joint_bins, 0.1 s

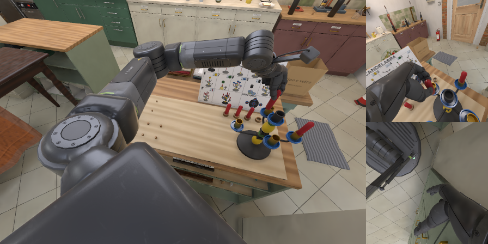R joints -32 12 1 118 0 -108 0, 38 -296 735, -86 -17 -48, 50 -9 -86, 96, tips 15 -12 123, 24 105 124, 6 106 125, -10 40 66, -21 39 60. L joints 83 39 -74 103 58 -65 76, 545 68 1118, 7 -41 -91, -100 -3 -6, 14, tips 15 -33 123, 24 -63 125, 6 -62 125, -10 -43 56, -22 -41 51. Torso joints 368. Base. Head 44 53. Camera 45 51 1452, 43 42 -80, 69 -72 0

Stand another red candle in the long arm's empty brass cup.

128 128 128 128 128 128 128 255 128 128 128 128 128 128 128 128 128 128 128 128 128 128 128 123 140 129 144 126 128 132 0 128 128 128 128 128 128 128 128 128 128 128 128 128 128 128 128 128 128 128 128 128
